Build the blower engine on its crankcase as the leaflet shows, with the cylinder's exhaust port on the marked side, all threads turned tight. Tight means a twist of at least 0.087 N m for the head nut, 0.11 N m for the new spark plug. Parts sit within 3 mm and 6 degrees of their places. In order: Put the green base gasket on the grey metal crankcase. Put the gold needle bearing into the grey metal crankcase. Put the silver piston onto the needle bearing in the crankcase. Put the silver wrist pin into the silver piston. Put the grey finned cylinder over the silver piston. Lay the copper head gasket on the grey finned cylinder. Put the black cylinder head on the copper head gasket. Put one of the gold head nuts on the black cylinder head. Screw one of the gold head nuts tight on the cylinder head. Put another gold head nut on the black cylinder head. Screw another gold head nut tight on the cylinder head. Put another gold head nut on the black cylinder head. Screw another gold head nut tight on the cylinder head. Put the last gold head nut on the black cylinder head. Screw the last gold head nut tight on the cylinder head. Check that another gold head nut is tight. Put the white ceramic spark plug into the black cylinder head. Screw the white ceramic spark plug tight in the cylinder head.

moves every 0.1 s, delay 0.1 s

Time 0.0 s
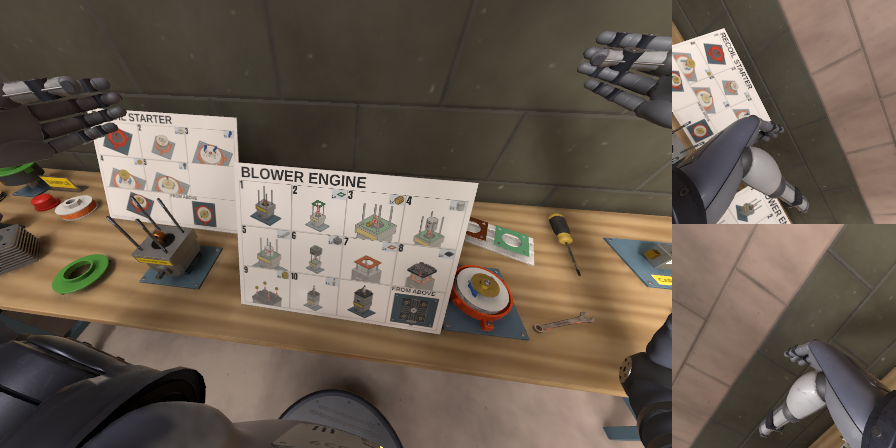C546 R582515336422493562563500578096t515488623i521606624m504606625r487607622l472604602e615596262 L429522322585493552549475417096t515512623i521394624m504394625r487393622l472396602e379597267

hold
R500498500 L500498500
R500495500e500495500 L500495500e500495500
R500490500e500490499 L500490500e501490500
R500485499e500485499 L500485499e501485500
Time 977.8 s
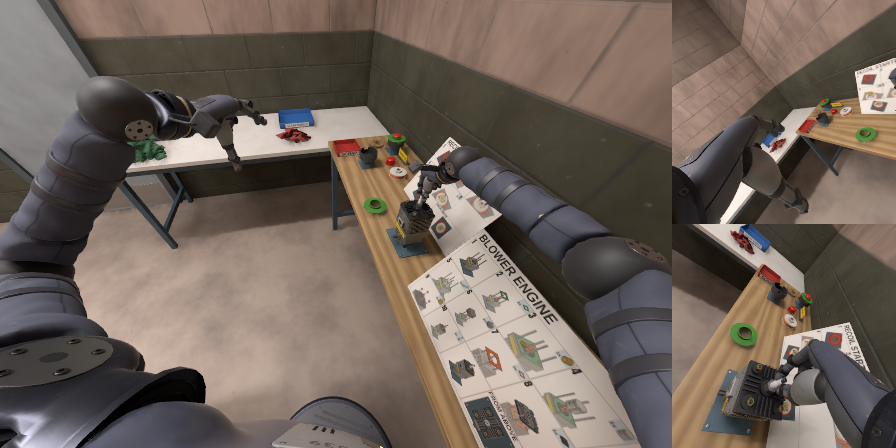C546 R571620394500600503502497600000t510539625i520556626m506545569r490542562l478541555e595569292 L453559365517588544469547417096t515513623i524394624m506394626r490460566l478461560e382579294

Ri498489495
Ri499488496
R500500499t505500500i498501500
Rt504497499i499503500
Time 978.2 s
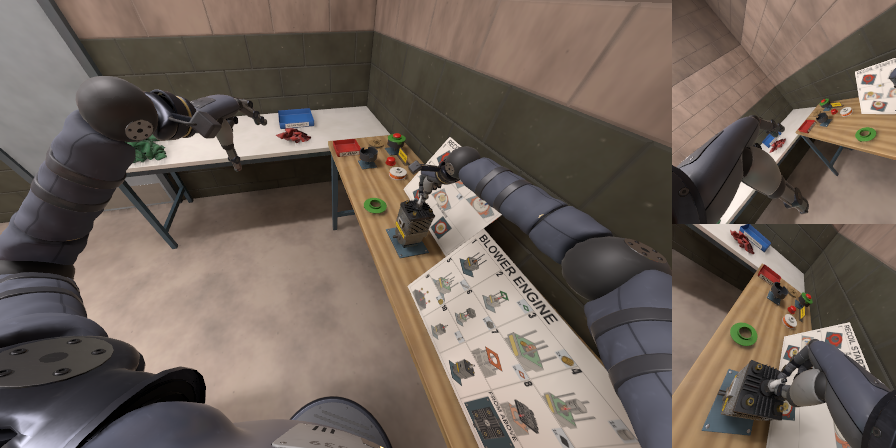C546 R571620394501600503502497600000t513538625i516557626m506545569r490542562l478541555e595569292 L453559365517588544469547417096t515513623i524394624m506394626r490460566l478461560e382579294

Rt504495500i499505500
Rt501496500i501503500
R500500500t495498500i505502500
Rt491502500i509498500
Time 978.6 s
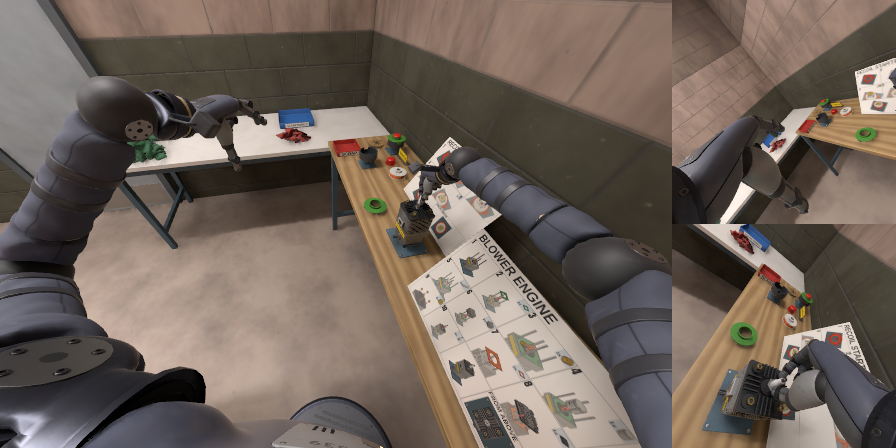C546 R571620394501600503502497600005t516533625i516561626m506545569r490542562l478541555e595569292 L453559365517588544469547417096t515513623i524394624m506394626r490460566l478461560e382579294

Rt490505500i510496500
Rt494506500i506495500
Rt501509499i500492498
Rt507512498i495489497
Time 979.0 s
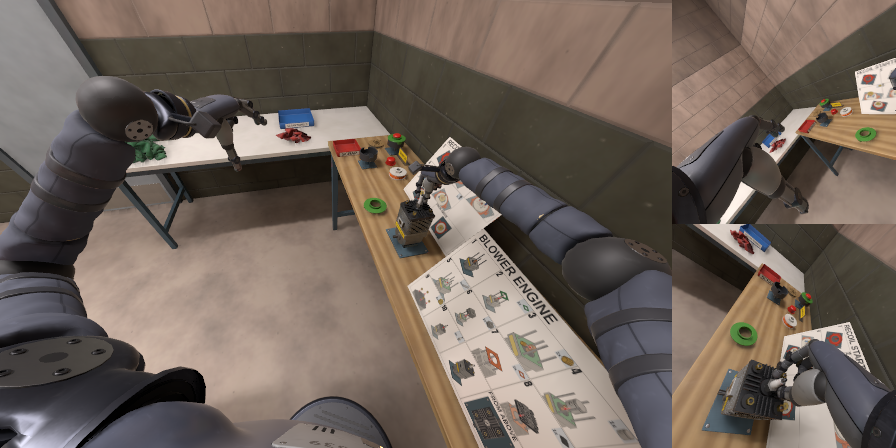C546 R571620394501600503502497600000t506538625i526557626m506545569r490542562l478541555e595569292 L453559365517588544469547417096t515513623i524394624m506394626r490460566l478461560e382579294

Rt510512497i495488496
Rt510507499i496492498
Rt510507498
Rt510508498i497492497
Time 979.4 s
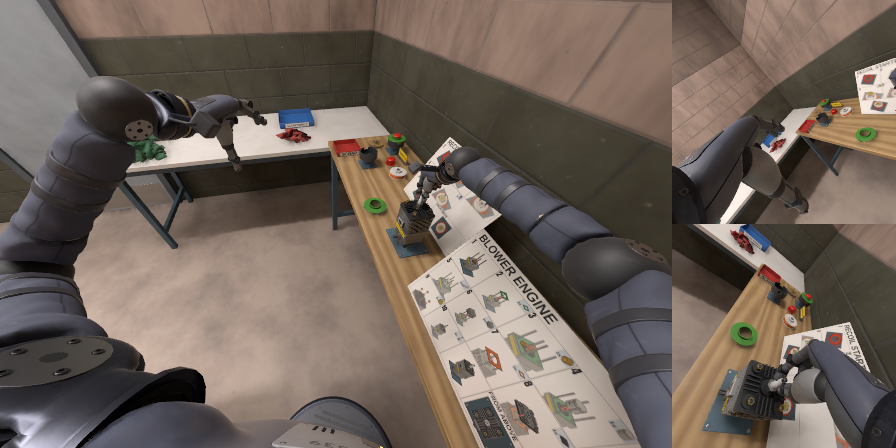C546 R571620394501600503502497600000t509541625i523555626m506545569r490542562l478541555e595569292 L453559365517588544469547417096t515513623i524394624m506394626r490460566l478461560e382579294

Rt510509497i497491496
Rt510511496i497490495
hold
hold
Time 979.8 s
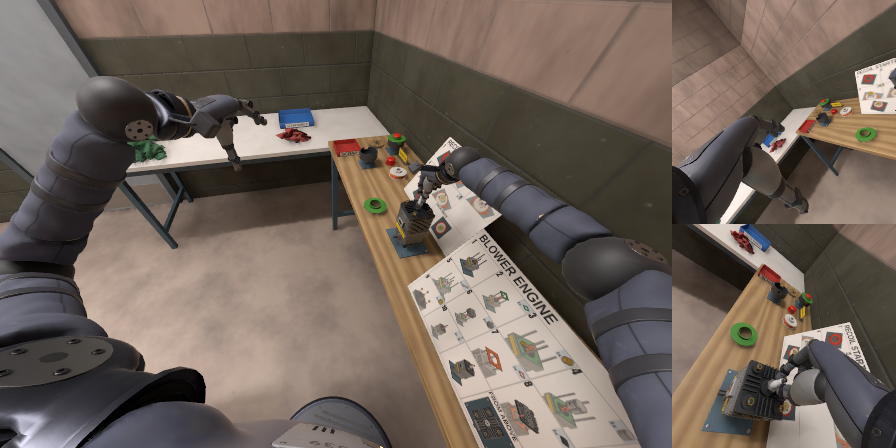C546 R571620394501600503502497600000t511539625i519556626m506545569r490542562l478541555e595569292 L453559365517588544469547417096t515513623i524394624m506394626r490460566l478461560e382579294

Rt509513496i499488496
hold
Rt505498500i498502500
Rt504495500i499504500
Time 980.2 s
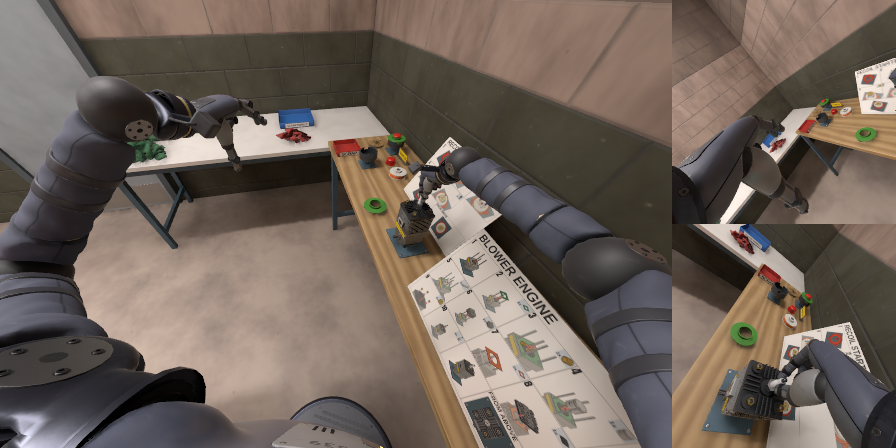C546 R571620394501600503502497600000t514538625i516558626m506545569r490542562l478541555e595569292 L453559365517588544469547417096t515513623i524394624m506394626r490460566l478461560e382579294

Ri500504500
Rt498497500i503503500
Rt492500500i507500500
Rt489504500i510497500
